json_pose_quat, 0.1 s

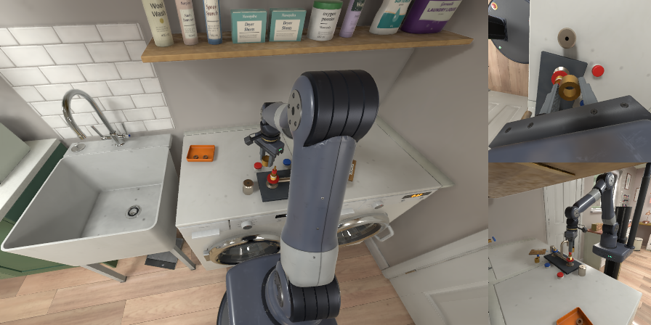R 502 -35 167, 0 0 -100, 87 49 0, 37. Camera 19 140 722, 66 -11 -75, -17 -99 0
{"arm": {"position": [0.502, -0.035, 0.167], "rotation": [0.001, 0.504, 0.864, 0.001], "gripper": 0.037}}

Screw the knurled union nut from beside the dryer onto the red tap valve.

{"arm": {"position": [0.491, -0.054, 0.180], "rotation": [0.000, 0.317, 0.948, 0.001], "gripper": 0.026}}
